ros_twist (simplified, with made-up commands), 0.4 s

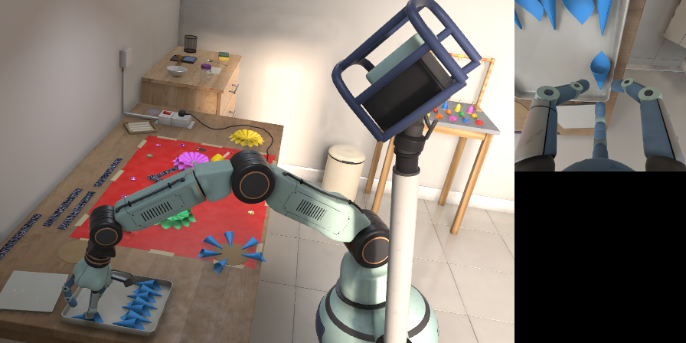R 641 205 802, 22 1 -98, 43 90 10, 38, tips 0 -27 147, 23 14 147, -23 14 147. Base. Camera 218 1137 1722, 4 -89 -45, -99 -11 13

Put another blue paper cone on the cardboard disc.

twist: {linear: {x: 0.005, y: -0.028, z: -0.040}, angular: {x: 0.02, y: 0.01, z: 0.07}}
gripper: {position: 0.038}
thumb: {thumb_x: 0.000, thumb_y: 0.000, thumb_z: 0.000}
index: {index_x: 0.000, index_y: 0.000, index_z: 0.000}
middle: {middle_x: 0.000, middle_y: 0.000, middle_z: 0.000}
cmd_vel: {linear: {x: 0.000, y: 0.000}, angular: {z: 0.000}}
